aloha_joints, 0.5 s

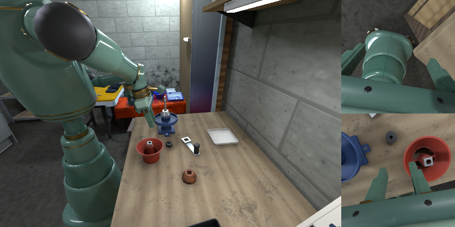R joints 64 88 -97 133 70 -77 -66, 290 -401 142, 19 -14 -97, -58 -82 1, 38. L joints 23 -5 -48 88 61 -133 99, 347 -22 55, 0 0 -100, 0 -100 0, 110. Torso joints 469. Base. Camera 46 -913 473, 49 74 -46, 83 -56 -3
[0.394, -0.085, -0.836, 1.537, 1.066, -2.318, 1.728, 1.00, 1.115, 1.537, -1.698, 2.313, 1.227, -1.344, -1.160, 0.35, 0.469, 0.000, 0.000, 0.000]

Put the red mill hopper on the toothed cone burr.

[0.393, -0.085, -0.836, 1.539, 1.065, -2.319, 1.730, 1.00, 1.094, 1.688, -1.687, 2.174, 1.550, -1.201, -1.617, 0.35, 0.469, 0.000, 0.000, 0.000]
